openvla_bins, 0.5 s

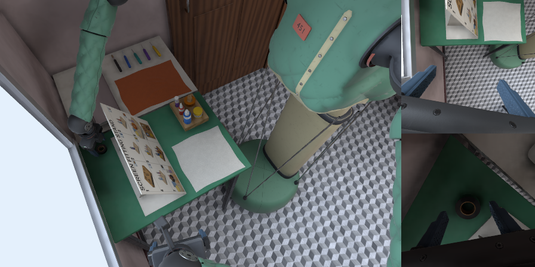R -465 59 1160, 1 48 87, 18 -86 48, 74. L -56 275 647, -10 10 99, 97 -22 12, 110. Base. Camera 1880, 0 -48 -87

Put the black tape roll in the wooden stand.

127 135 142 128 128 128 172 128 128 128 128 128 128 255 128 128 128
